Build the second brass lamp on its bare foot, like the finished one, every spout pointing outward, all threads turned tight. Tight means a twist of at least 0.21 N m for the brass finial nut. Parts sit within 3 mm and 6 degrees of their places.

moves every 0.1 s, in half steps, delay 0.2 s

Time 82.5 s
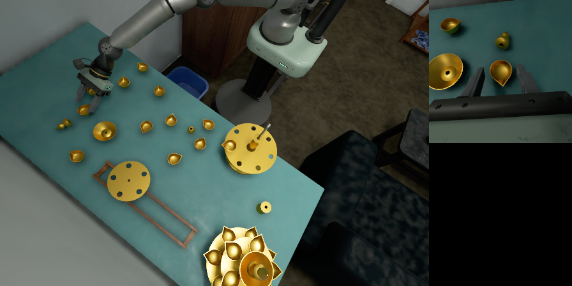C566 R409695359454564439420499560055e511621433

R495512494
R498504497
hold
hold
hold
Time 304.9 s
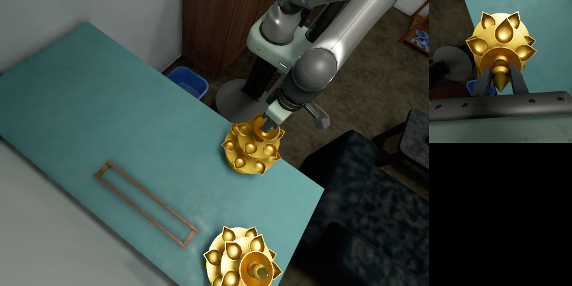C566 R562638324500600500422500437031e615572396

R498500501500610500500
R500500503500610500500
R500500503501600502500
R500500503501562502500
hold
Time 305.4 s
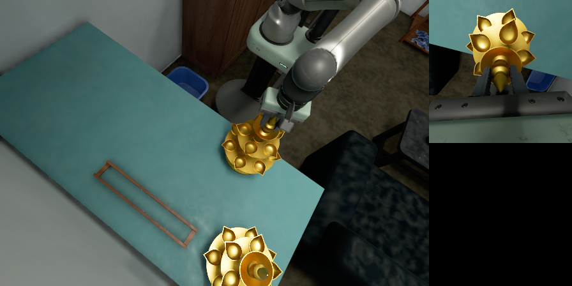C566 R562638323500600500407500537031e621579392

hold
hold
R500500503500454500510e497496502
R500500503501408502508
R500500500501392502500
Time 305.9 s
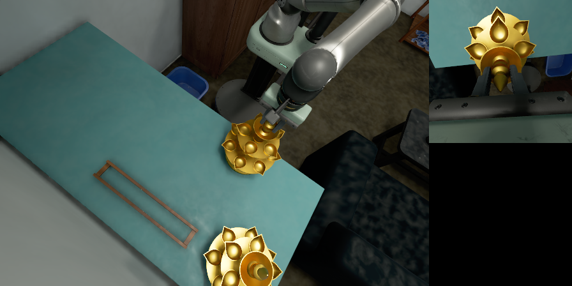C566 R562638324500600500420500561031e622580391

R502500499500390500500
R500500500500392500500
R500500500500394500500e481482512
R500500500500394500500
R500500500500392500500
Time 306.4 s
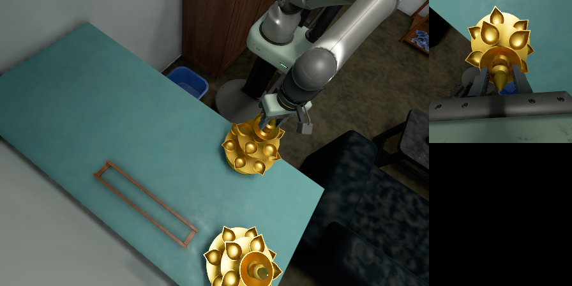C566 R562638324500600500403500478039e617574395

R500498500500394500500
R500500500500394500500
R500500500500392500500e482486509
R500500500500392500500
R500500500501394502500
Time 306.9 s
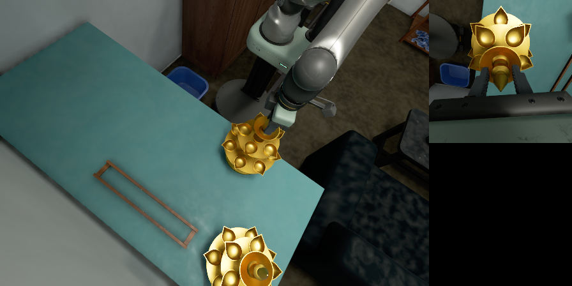C566 R562638324500600500479500402039e611568399

R498500501500392500500
R500500500502392499500
R500500500500394500500
R502498499500394500500e482492509
R500500500500392500500
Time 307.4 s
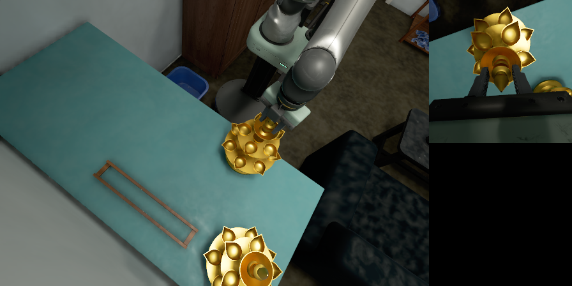C566 R562639324500600500574500433039e604565402

R500500500500392500500
R498498501500394500500
R500500500500394500500
R502502499500394500500e484496505
R500500500500392500500
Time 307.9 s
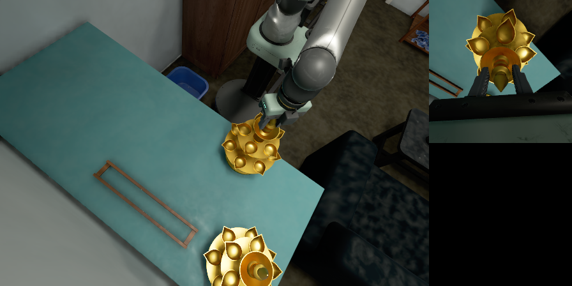C566 R562638324500600500595500530039e598562405

R500500500500392500500
R498500501500394500500
R500500500500392500500
R502500499500392500500e484498505
R500500500500400500500
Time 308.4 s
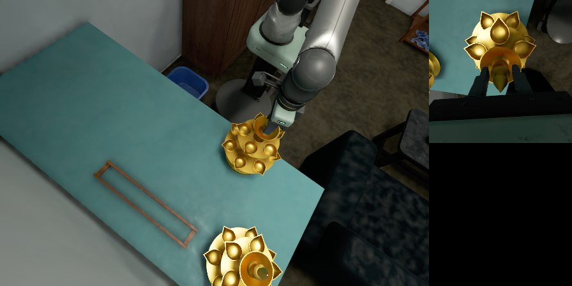C566 R562638324500600500523500597039e592561407

R500500500500438500500
hold
hold
hold
R500500500500544500461
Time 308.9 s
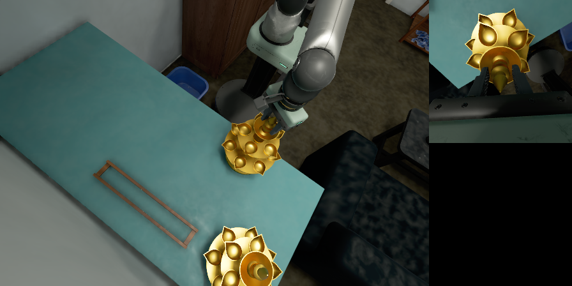C566 R562638324500600500455500589039e588561408

R500500500500590500500
R501500502500604500500
R501500502500604500500e525502493
R501500502500604500500
R500500500500604500500
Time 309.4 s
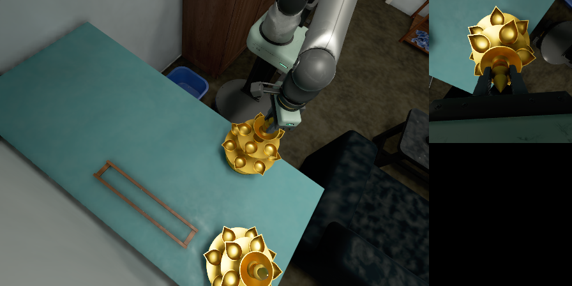C566 R562638324500600500508500600030e591561407

R500500500500604500500
R500500500500604500500
R500500500500604500500e527508489
R500500500500604500500
R500500500500604500500
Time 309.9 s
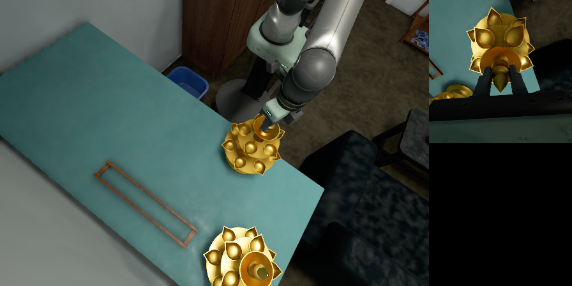C566 R562639324500600500588500547030e597562405

R500500500500604500500
R500500500500604500500
R500500500500604500500e526512488
R500500500500604500500
R500500500500604500500
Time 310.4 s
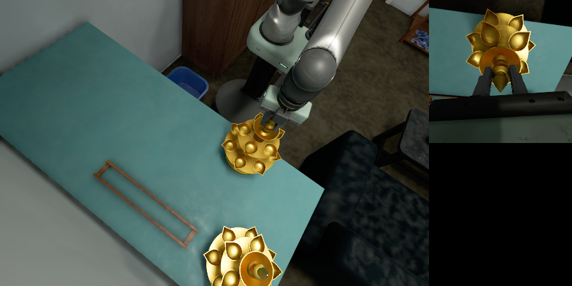C566 R562639324500600500587500450030e603564403

R498500501500604500500
R498500501500602500500
R498500501500588500500e523516487
R498500501500572500500
R498500501500566500500
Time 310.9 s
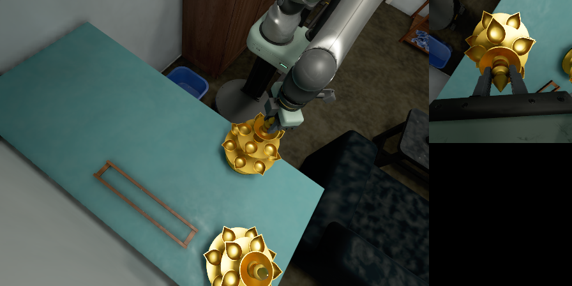C566 R562639324500600500505500400030e609567400

R498500501501562502500
R500500500500486500500
hold
hold
hold
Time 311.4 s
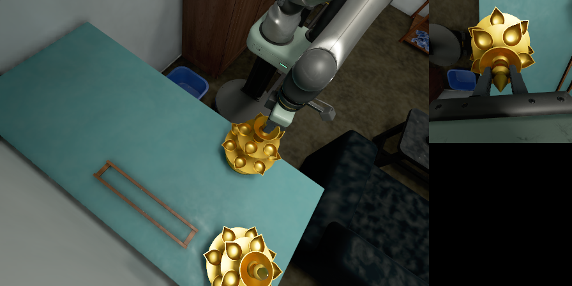C566 R562639324500600500465500406030e612569398

hold
R498500501500514500500
R498500501500530500500
R498500501501536502500
R498500501501538502500
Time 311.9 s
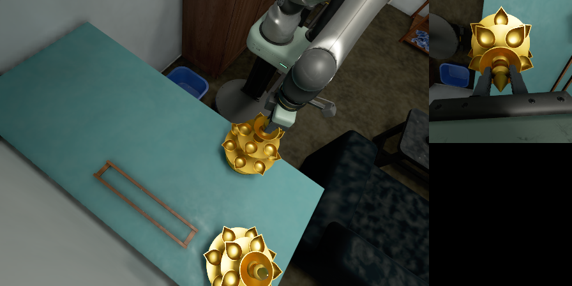C566 R562639324500600500467500406030e612569399

R498500501500538500500e514510492
R498500501500536500500
R498500501500522500500
hold
hold
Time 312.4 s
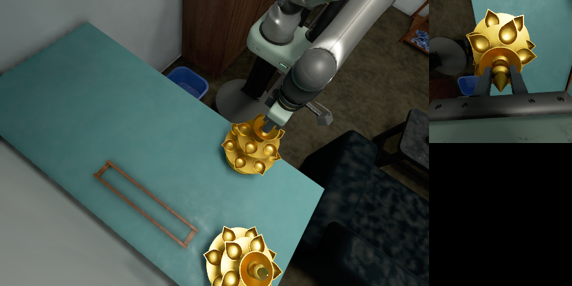C566 R562639324500600500438500421030e614571397

R498500501501504502527
hold
hold
hold
hold
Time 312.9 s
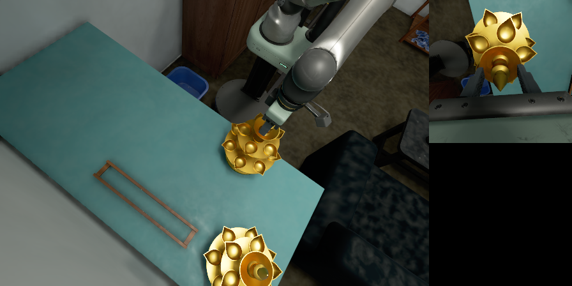C566 R561639324500600500436500423057e615571397

hold
R500490500
R500478500
R500460500
R501448502
R500440507
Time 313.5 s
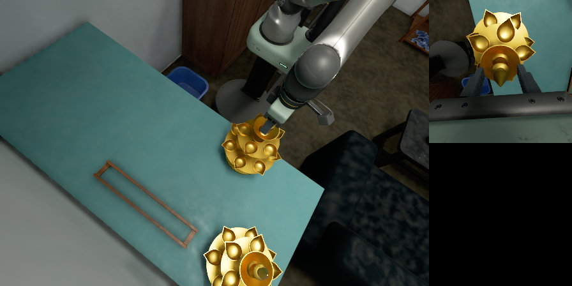C566 R562635324500600500435500424057e614571397

R504440515
R509450531
R514460547
R515468556
R515476556
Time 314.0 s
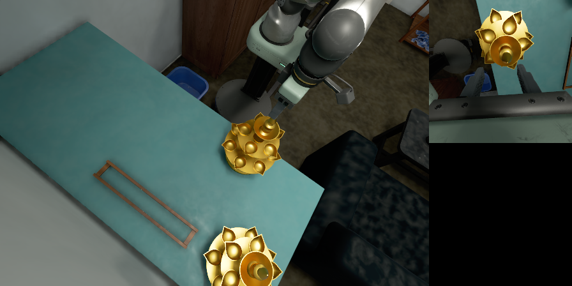C566 R563620329500600500435500424057e613565403

R511484544e515476539
R506490528
R504496512
hold
R500500500
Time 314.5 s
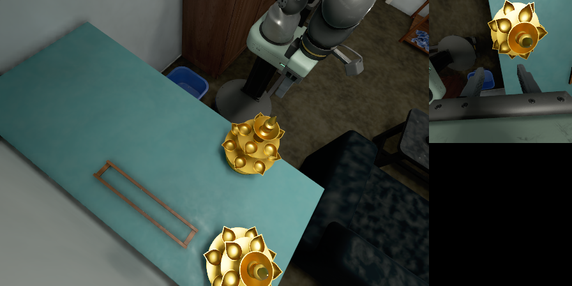C566 R566615340500600500435500424057e617557415

hold
hold
hold
hold
hold
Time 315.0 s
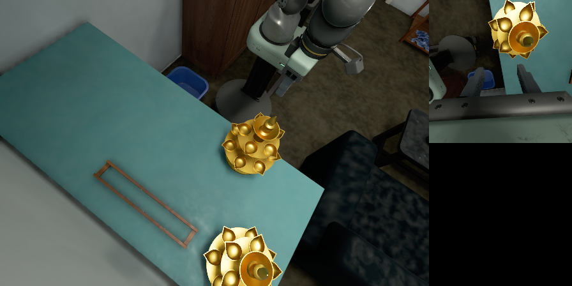C566 R566615341500600500435500424057e617557415

hold
hold
hold
hold
hold
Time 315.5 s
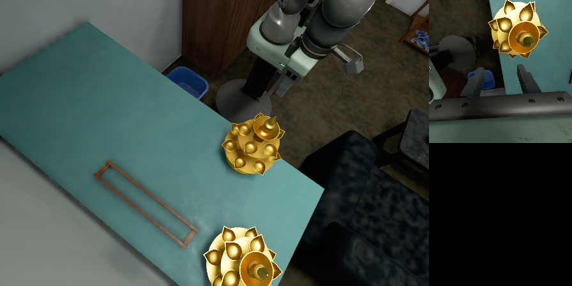C566 R566615341500600500435500424057e617557415

done
